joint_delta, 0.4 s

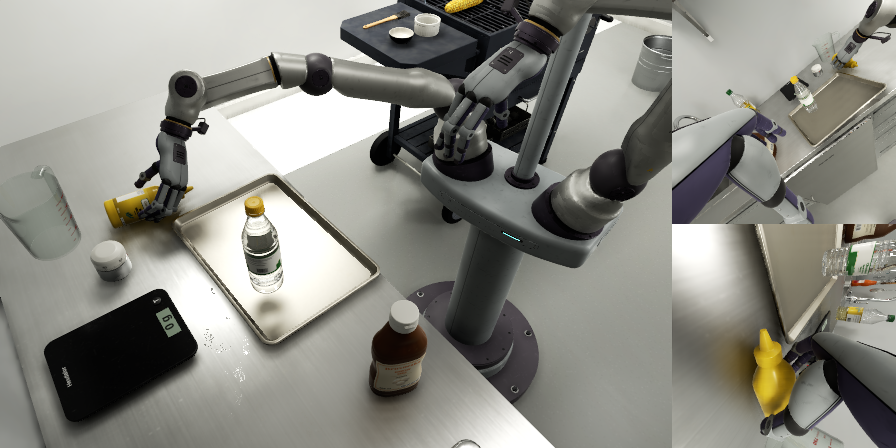R joints 28 56 33 -156 -53 39, 753 -491 41, 68 -39 -63, 27 92 -27, 77, tips 17 5 137, 27 98 138, 5 98 138, -16 99 134. L joints -54 7 98 -38 65 47, 390 42 288, 0 0 -100, -97 23 0, 106, tips 17 12 136, 28 -115 137, 5 -116 138, -18 -116 134. Camera 1025 349 768, -49 -49 -72, -70 72 -1

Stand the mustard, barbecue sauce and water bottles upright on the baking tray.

R500499501500501500490t500505500i500494500m500492500r500494500
